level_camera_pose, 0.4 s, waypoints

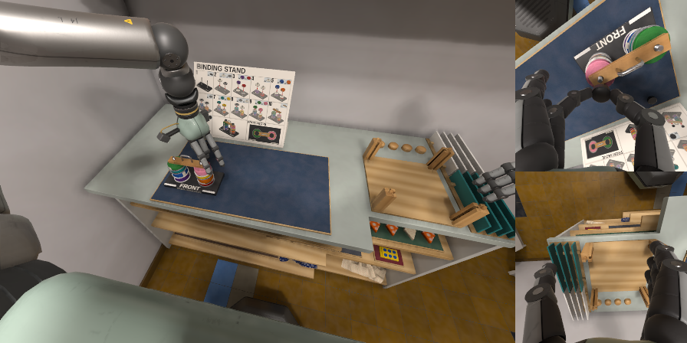R 577 355 232, 0 100 0, -98 0 20, 126, tips 0 -75 145, 23 74 147, 0 74 147, -23 74 147. L -182 439 443, 0 100 0, -69 0 73, 22, tips 0 21 145, 23 -78 146, 0 -19 147, -23 -81 144. Base. Head 12 50. Camera 595, 0 77 64, 100 0 0
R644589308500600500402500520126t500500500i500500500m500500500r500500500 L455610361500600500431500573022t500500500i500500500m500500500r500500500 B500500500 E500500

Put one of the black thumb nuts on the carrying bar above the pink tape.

L453612359500600500431500573007t500489496m500518493
